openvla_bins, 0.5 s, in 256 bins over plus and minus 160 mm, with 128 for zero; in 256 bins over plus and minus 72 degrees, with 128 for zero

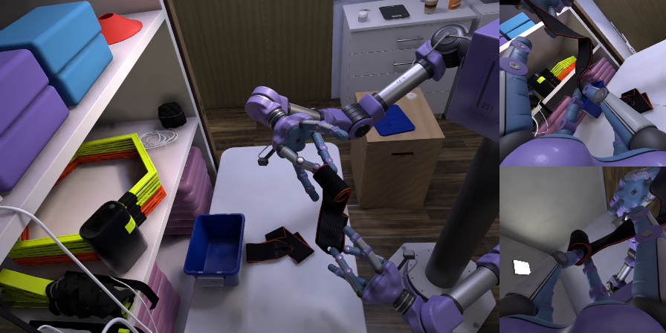R 187 7 811, 56 67 -48, 82 -37 43, 1, tips 0 -10 182, 116 0 177, 1 10 184, -116 0 177. L 251 238 934, -71 -54 45, 70 -57 43, 0, tips 0 9 183, 121 0 175, 0 -10 184, -121 0 174. Camera 1140, -15 -71 -69

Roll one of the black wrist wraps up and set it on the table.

128 128 128 128 128 128 0 128 128 128 128 128 128 128 128 128 128 128 128 129 136 133 128 128 128 0 128 128 128 128 128 128 128 128 128 128 128 128
